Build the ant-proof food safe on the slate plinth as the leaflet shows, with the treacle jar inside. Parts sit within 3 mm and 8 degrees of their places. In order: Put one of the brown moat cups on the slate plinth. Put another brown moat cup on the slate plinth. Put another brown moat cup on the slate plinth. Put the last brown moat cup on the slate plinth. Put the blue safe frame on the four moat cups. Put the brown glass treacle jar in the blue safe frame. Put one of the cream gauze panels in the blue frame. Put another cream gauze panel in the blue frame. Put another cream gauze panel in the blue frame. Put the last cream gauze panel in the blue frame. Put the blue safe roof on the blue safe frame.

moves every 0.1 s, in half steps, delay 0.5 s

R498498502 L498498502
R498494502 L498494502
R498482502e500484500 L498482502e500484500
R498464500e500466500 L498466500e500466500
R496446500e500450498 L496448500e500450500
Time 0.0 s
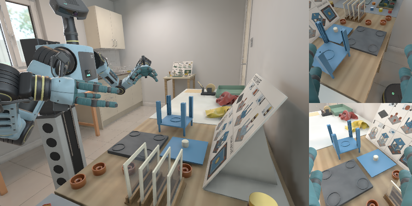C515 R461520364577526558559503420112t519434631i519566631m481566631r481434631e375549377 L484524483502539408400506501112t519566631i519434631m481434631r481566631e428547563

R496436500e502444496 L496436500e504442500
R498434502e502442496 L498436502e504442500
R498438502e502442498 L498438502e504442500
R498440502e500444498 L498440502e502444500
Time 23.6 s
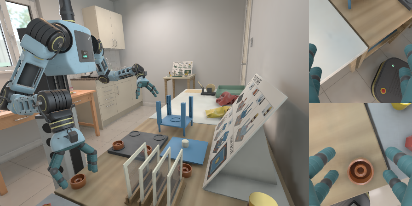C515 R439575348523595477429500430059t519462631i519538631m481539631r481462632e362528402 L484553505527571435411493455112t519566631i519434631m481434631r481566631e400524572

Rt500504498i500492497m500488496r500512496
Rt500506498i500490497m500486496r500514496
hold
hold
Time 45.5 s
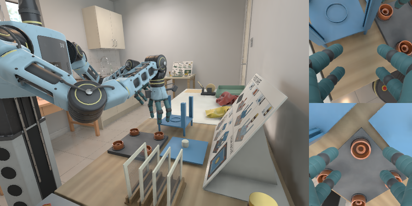C515 R502556411502600503540501409057t519463631i519537631m481536631r481463631e453522354 L489548456536580452426493433043t519529631i519470631m481470631r481530631e407535514

R557472518517460481500 L562476500512478507500
R557478518515460481500 L556482500512480507500e560472460
R555484519515460481500 L550486501512482505500
R549490515515464483500 L540492501510484505500
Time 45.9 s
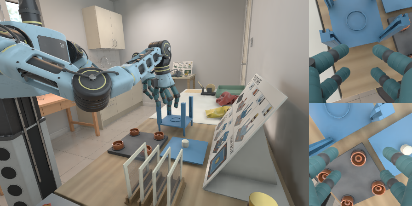C515 R510544414509599511559504419057t519463631i519537631m481537631r481463631e457514354 L500543457536586463436494424028t519523630i519478630m481478630r481522630e421532509

R541496513513470485500 L530498500508488503500
R529504508509478489500 L518502499504492502500
R518510505505486492500 L510506499
R508510503 L504506500
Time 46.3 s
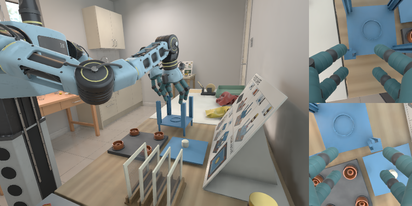C515 R520539418515596523576504435057t519463631i519537631m481537631r481463631e459510355 L511539457535590474446497416035t519526631i519474631m481474631r481526631e432526504

hold
hold
hold
hold
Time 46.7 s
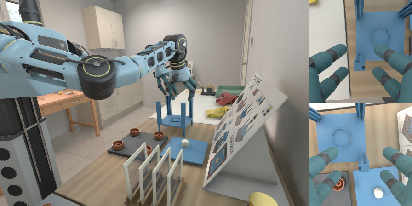C515 R528538420517593532587501450057t519463631i519537631m481537631r481463631e460508357 L517539458534592481453500412035t519526631i519474631m481474631r481526631e438523500

hold
hold
R496498498 L496498498
L496496498
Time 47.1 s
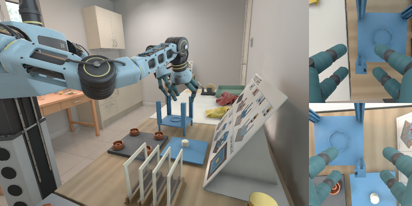C515 R529540421518592534588500453057t519463631i519537631m481537631r481463631e460508357 L518540458535592482453500412035t519526631i519474631m481474631r481526631e438523499

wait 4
R496520500502498500500t500505500i500495500m500495500r500505500 L498520498t500495500i500505500m500505500r500495500
R496540500 L498540498
R496548498t500505500i500495500r500505500 L496548498t500494500
R498540498t500505500i500495500m500495500r500505500 L496542500t500494500i500504500m500504500r500496500
R498526498t500505500i500495500m500495500r500505500 L496526500502498500500t500494500i500504500m500504500r500496500
Rt500505500i500495500r500505500 L498514500t500494500i500504500m500504500r500496500
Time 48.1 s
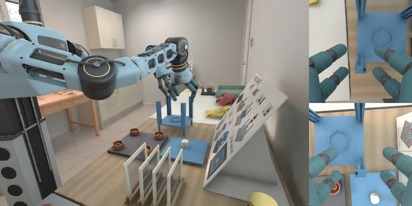C515 R529540421518592534588500453057t519463631i519537631m481537631r481463631e460508357 L518540458535592482453500412035t519526631i519474631m481474631r481526631e438523499

R496504498t500505500i500495500m500496500r500505500 Lt500494500i500504500m500504500r500496500
Rt500505500i500495500m500496500r500504500 L498500498500500500500i500504500m500504500r500496500
Rt500505500i500495500m500496500r500504500 Li500504500m500504500r500496500
Rt500505500i500495500m500496500r500504500 Lt500498500i500504500m500499500r500501500
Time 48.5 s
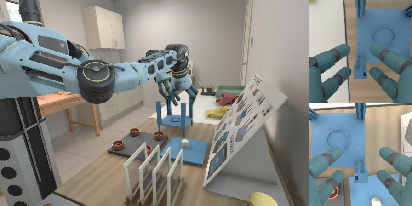C515 R529546421518592535589500454046t519469631i519532631m481532631r481468631e459511357 L518546458535592482453500412023t519519631i519479631m481479631r481521631e436525500

Rt500505500i500495500m500496500r500504500 Lt500499500i500504500m500499500r500501500
Rt500505500i500495500m500496500r500504500 Lt500498499i500501499m500503499r500497499
Rt500505500i500495500m500496500r500504500 Lt500495498i500505498m500509498r500491498
Rt500505500i500495500m500496500r500504500 Lt500492496i500510495m500515495r500485495
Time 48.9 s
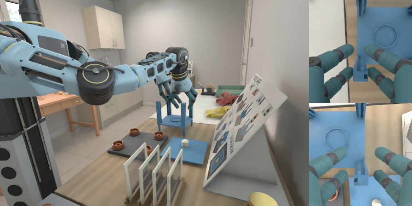C515 R529548421518592535589500454034t519476631i519526631m481527631r481474631e458512357 L518548458535592482454500411011t519512631i519484631m481483631r481517631e435526500

Rt500505500i500496500m500496500r500504500 Lt500491496i500513494m500517493r500483493
Rt500505500i500496500m500496500r500504500 Lm500517493
Ri500496500m500496500r500504500 Lt500500501i500501500m500508497r500493497
Ri500496500m500496500r500504500 Lt500502501i500498501m500505498r500496498
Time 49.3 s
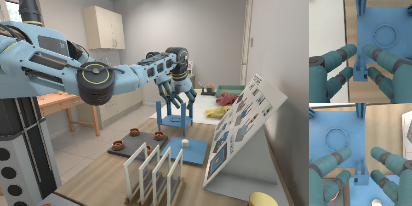C515 R529548421518592535589500454022t519482631i519520631m481522631r481478631e458512357 L518548458535592482454500411006t519510631i519488631m481483631r481517631e435526500

Ri500499500m500499500r500501500 Li500497501
Rt500503498i500495498m500495498r500505498 Li500499500
Rt500507497i500490496m500489496r500511496 Lt500497498i500505498m500511496r500489496
Rt500509496i500486494m500484494r500515494 Lt500493496i500511495m500517493r500483493
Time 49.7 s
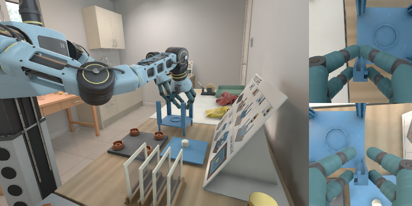C515 R529548421518592535589500454011t519488631i519515631m481518631r481483631e458512357 L518548458535592482454500411000t519504629i519493628m481485631r481515631e435526500

Ri500490495m500485494r500515494 Lt500493497
Rt500503499i500496498m500489496r500511496 Lt500497499i500505498m500513495r500487495
R496492498t500498501i500503501m500498499r500503499 L496492498t500502502i500497502m500505499r500495499
R494482496t500497501i500504501 L494484496t500503501i500497501
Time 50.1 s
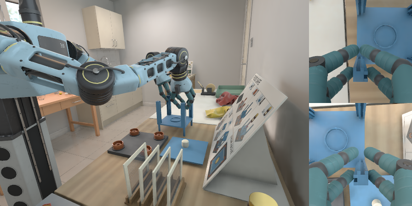C515 R529548421518592535589500454005t519491630i519512631m481517631r481484631e458512357 L518548458535592482454500411000t519506630i519490629m481484631r481516631e435526500

R485472487m500497499 L483472489
R468464474t500503499i500496498m500490497r500509497 L466464474t500497498i500505498m500511496r500489496
R447462455500498500500t500507497i500489495m500484494r500515494 L445462455500498500500t500492497i500511495m500517493r500483493e501492508
R426464439t500507497i500489495 L424464437i500511495e501486518
R411466426500496500500t500503499i500495498m500489496r500511496 L409466424500496500500t500497499i500505498m500513495r500488495e503480522
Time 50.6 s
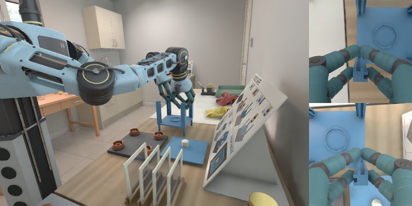C515 R529548421518592535589500454000t519494629i519508629m481516631r481485631e458512357 L518548458535592482454500411000t519505629i519492629m481485631r481515631e435526500

R403472418t500497501i500504501m500497499r500503499 L401470418t500503501i500497501m500505498r500496498e507480516
R400476416500496502500 L396476414500496502500e513478509
R398482416i500503501r500503499 L394480415e518476503
R398486416498494502500t500503499i500496499m500491497r500509497 L394484415498498502500t500497499i500504498m500511496r500489496e526468498
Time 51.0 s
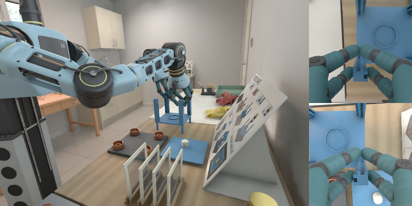C515 R525543418518592535589500454000t519494629i519507628m481516631r481485631e458513352 L514543454535592482454500411000t519505629i519493629m481485631r481515631e435525500

R399490418t500507497i500489496m500485494r500515494 L394488417498498502500t500493496i500510495m500517493r500484493e532458496
R405494424t500507497m500484494 L401494422498496502500t500492496i500511495r500483493e533462488
R418500433498496502500t500503499i500495498m500489496r500510496 L414500433t500497498i500505498m500513495r500488495e533462482
R437506450t500497501i500504501m500497499r500502499 L435506448t500503501i500497501m500505498r500496498e525472482
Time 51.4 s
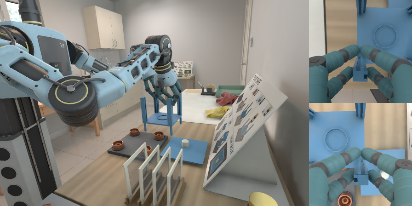C515 R511538406519592536589499455000t519493630i519509629m481516631r481485631e451519336 L499538442536592484456501410000t519507630i519491629m481484631r481515631e436522504

R460512468 L456512467r500496498
R477512483 L475514484t500502501i500497501r500495499
Rt500503499i500496499m500490497r500509497 Lt500497499i500504499m500511496r500489497
Rt500508497i500489496m500484494r500515494 Lt500493497i500510496m500517493r500483494
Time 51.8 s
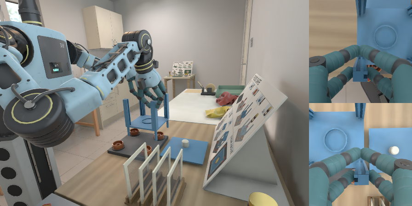C515 R495536392518592536590499457000t519494629i519506628m481516631r481486631e442523322 L482536428536592484458501409000t519505628i519493628m481485631r481515631e440517503

R496500500i500489496 Lt500492497i500511495r500483493
Rt500503499i500495498m500489496r500511496 Lt500497499i500505498m500513495r500488495
Rt500497501i500504501m500497499r500503499 Lt500503501i500497501m500505498r500496498
Rt500497501
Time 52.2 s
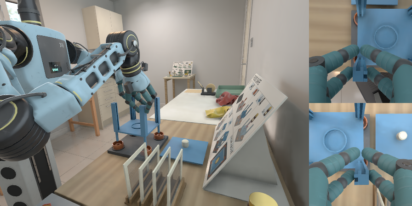C515 R487538385517592536591499458002t519492630i519510629m481517631r481485631e435523314 L474538421536592484459500409001t519507629i519490629m481484631r481516631e443514501

Li500497501
R498498502t500502498i500496498m500491496r500509496 L498498502t500497499i500504498m500511496r500489496
R498498504t500507497i500490495m500485494r500515494 Lt500493497i500510495m500517493r500483493
Rt500507497i500489495m500485494 L498498502t500492497i500511495
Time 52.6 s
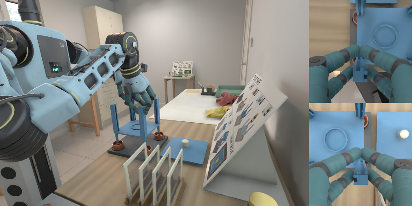C515 R487539385516592536591500458000t519495629i519507629m481515631r481485631e434523314 L473539421535592484458500409000t519505629i519493628m481485631r481514631e443514501

R498498502t500503499i500495498m500489496r500510496 Lt500497498i500505498m500513495r500488495
Rt500497502i500504502m500497499r500502499 L498498502t500503502i500497502m500505499r500496499
Rt500497501 Lt500503501
Ri500503501 Li500497501m500505498
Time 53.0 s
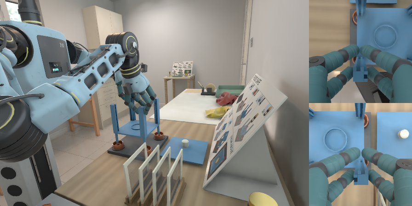C515 R487539385516592536591500458000t519493629i519508629m481516631r481485631e434523314 L473539421535592484458500409000t519506629i519492628m481485631r481515631e443514501

Rt500502499i500496498m500491497r500509497 Lt500497498i500504498m500511495r500489496
R498502500t500507497i500489495m500485494r500515494 L498504500t500492497i500510495m500517493r500483493
R498510500502500498500t500507497i500489495r500515494 L498510500502500498500t500492497i500511495m500517493
R498516500 L498518500t500498499i500504498m500512495r500488495
R496520500t500498501i500503501m500495499r500504499 L496520500t500503501i500497501m500505498r500496498
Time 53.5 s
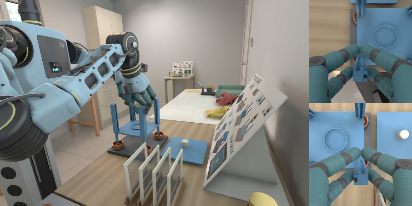C515 R487539385516592536591500458000t519493630i519509629m481516631r481485631e434523314 L474538421535592484458500409000t519507630i519491629m481484631r481515631e443514501

R496520500t500497501i500504502m500497499r500502499 L496520502500500498500
R498518502 L496518502
R498512502t500501500i500499500m500493498r500506498 L498512502t500497499i500505498m500512496r500489496
Rt500505498i500492496m500487495r500513495 Lt500493497i500511495m500517493r500483493
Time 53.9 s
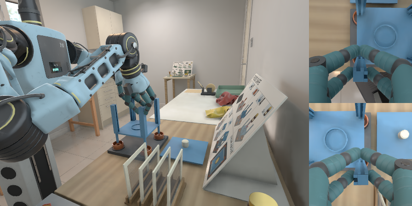C515 R487539385517592536591500458000t519494629i519506628m481516631r481486630e434524314 L474539421535592484458500409000t519504629i519493628m481485631r481515631e443514501

Rt500508497i500489495m500485494r500515494 L498502500t500493497
R498500500t500506497 Lt500498499i500504499m500512496r500488496
Rt500499500i500502500m500496498r500504498 Lt500502501i500496502m500505499r500496499
Rt500497501i500504501m500497499r500503499 Lt500503501
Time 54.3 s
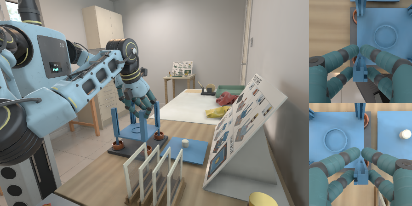C515 R487543385517592536591499459001t519492630i519509629m481516631r481485631e432525313 L473543421536592484458501409001t519507630i519490629m481484631r481516631e442515502

Rm500497499r500503499 Lt500502501
Rt500501500i500499500m500494498r500506498 Lt500497499i500505498m500512496r500489496
Rt500506498i500492497m500488495r500512495 Lt500492496i500511494m500517492r500483493
Rt500507497i500489496m500485494r500515494 Li500511495m500517493
Ri500492497m500486495r500514495 Lt500498499i500503499m500511496r500490496
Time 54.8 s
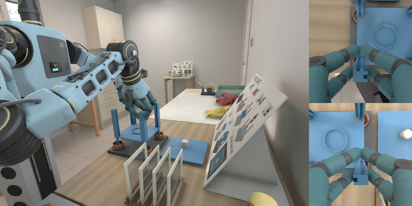C515 R487543386517592536591499459000t519494629i519507628m481516631r481485630e432525313 L473543421537592484458501409000t519506629i519492629m481485631r481515631e441516502

Rt500501499i500497499m500491497r500509497 Lt500502501i500498501m500506498r500494498
R498498500t500490502i500509502m500501500r500499500 L498498500t500508502i500493502m500501499r500499499
R498496500t500475503i500526503m500518501r500482501 Lt500516502i500486502m500494500r500506500
Rt500465502i500536503m500527501r500472501 Lt500519501i500483502m500490500r500510500
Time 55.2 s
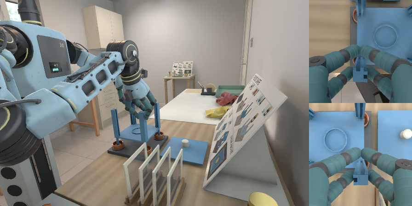C515 R487544386517592536591499458000t519495629i519507628m481515630r481485630e432525313 L473543421536592484458501409000t519505629i519493628m481485631r481515631e441516502

R498494500t500471500i500530501m500525500r500474500 L498496500m500490500r500511500
R498486498t500484499i500517499 L498486502t500506500m500494500r500507500
R499476490500502500500i500507499 L498474504i500497500r500503500
R504468468500508500500 L501462510
R510468441500514500500r500499500 L503454520
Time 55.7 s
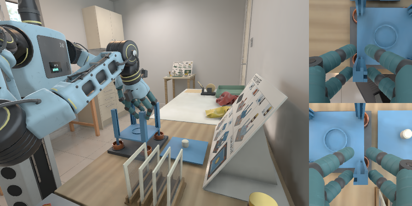C515 R487543385517592536591499458026t519478632i519521631m481524631r481477631e432525313 L473543421536592484458501409016t519516631i519484630m481482631r481518631e441516502

R520472411500522500500e473482462 L508456536
R527480390500528500500 L511466551
R534490378500534500500 L517484573
R538496373498536500500 L522500589
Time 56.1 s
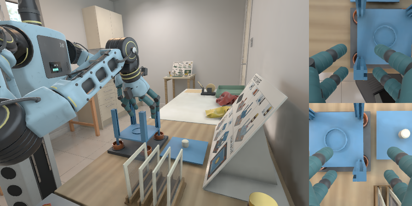C515 R487541384517592536591499458071t519456631i519543631m481543631r481456631e432524313 L474541422537592484458501409035t519526631i519474631m481474631r481526631e442515502

R544504373498538500500 L524516601
R548508377498540498500 L525528605
R556512378498542498500 L525540605
R563516382498544498500 L525546603
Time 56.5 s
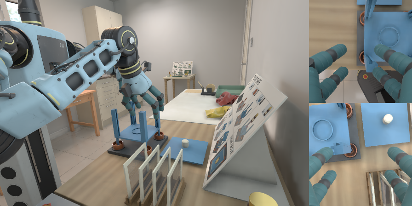C515 R491537370522591534585500447071t519456631i519544631m481544631r481456631e428521307 L475535427537592484458501409035t519526631i519474631m481474631r481526631e442512505

R569520385498546500500 L524552601
R575524391500546500500 L524556595
R582528399500548500500 L519554583
R586532408498548498500 L516548569
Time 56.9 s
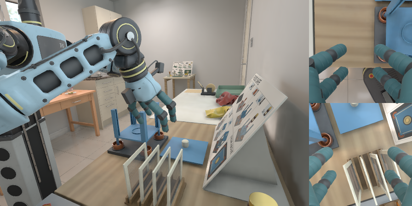C515 R499538349528591529572500430071t519456631i519544631m481544631r481456631e422517300 L479537443536592484458501409036t519526631i519474631m481474631r481526631e433510518

R591536420498548498500 L509540550
R598540430498548498500 L506530532
R602544441498548498500 L501518516
R605550453498548498500
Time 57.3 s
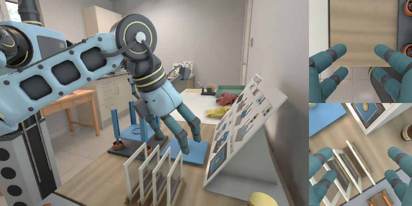C515 R511541331534591522552501415071t519456631i519544631m481544631r481456631e421516299 L484546459536592484458501409036t519526631i519474631m481474631r481526631e420507528

R600554466498544498500
R589554478498538498500
R561548490496526498500
R536538498496516498500
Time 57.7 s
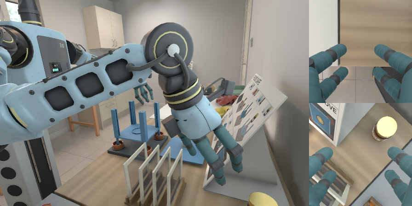C515 R526547317538591512528501404072t519456631i519544631m481544631r481456631e429516304 L486552467536592484458501409036t519526631i519474631m481474631r481526631e414506532

R516524501
hold
hold
hold
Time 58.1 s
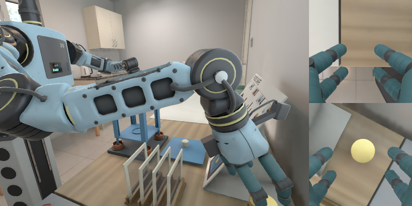C515 R542556311540592503504502400072t519456631i519544631m481544631r481456631e443515315 L486553467537592484458501409036t519526631i519474631m481474631r481526631e414506532

hold
R498532502t500507500i500493500m500492500r500508500
R496560502t500512500i500488500m500488500r500512500
R496572500t500512500i500488500m500488500r500512500
